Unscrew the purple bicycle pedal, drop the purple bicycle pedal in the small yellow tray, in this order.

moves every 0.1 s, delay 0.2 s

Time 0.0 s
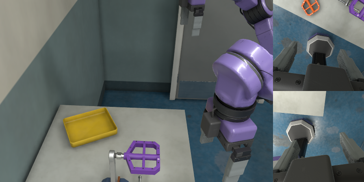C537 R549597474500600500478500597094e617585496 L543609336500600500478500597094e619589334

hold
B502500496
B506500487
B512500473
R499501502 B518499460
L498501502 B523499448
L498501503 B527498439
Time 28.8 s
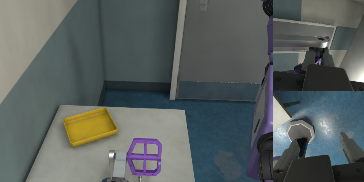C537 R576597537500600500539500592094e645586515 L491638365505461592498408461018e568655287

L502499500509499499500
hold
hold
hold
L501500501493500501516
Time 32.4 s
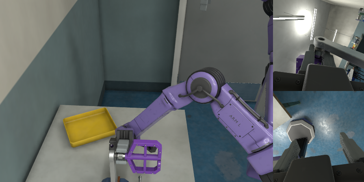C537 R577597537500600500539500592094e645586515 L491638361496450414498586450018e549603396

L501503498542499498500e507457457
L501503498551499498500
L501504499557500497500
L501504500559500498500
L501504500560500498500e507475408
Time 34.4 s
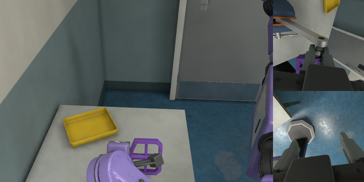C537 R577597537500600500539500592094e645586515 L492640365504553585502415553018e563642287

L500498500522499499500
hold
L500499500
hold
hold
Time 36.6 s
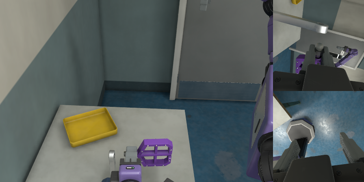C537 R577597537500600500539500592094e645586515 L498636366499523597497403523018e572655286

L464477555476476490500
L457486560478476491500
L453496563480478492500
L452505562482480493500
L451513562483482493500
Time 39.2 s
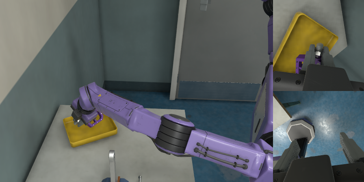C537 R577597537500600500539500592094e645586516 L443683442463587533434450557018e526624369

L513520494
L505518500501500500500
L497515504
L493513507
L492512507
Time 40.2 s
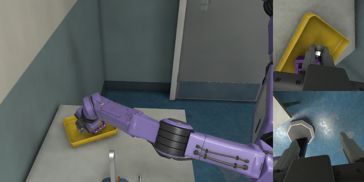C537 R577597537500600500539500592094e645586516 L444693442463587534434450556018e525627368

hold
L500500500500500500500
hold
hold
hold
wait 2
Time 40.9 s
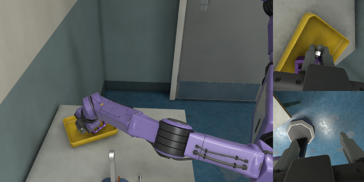C537 R577597537500600500539500592094e645586516 L444693442463587534434450556018e525627368

hold
hold
L500500500500500500515
L500500500500500500513
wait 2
L500498499
L502492498499500501500
L504483497
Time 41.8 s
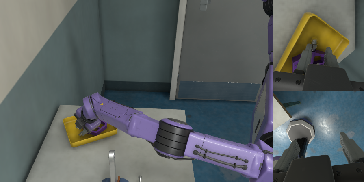C537 R577597537500600500539500592094e645586516 L444693442463587534434450556031e525627368

L506471495
L508461493
L510453491
L511451491e506473482
L509455491
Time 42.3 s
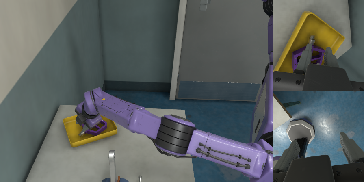C537 R577597537500600500539500592094e645586516 L446683440462586533435450557031e527618364

L508462493
L505476496
hold
hold
hold
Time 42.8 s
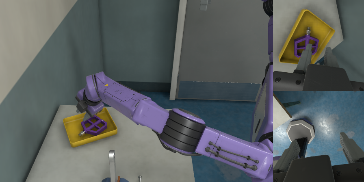C537 R577597537500600500539500592094e645586515 L450668437462586533435450557031e529611359

hold
hold
hold
hold
hold
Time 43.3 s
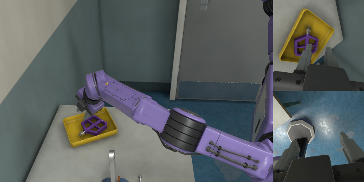C537 R577597537500600500539500592094e645586515 L450667437462587533435450557031e529611359

hold
hold
hold
hold
hold
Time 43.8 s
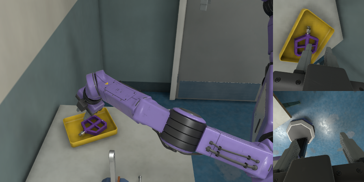C537 R577597537500600500539500592094e645586515 L450667437462587533435450557031e529611359

done
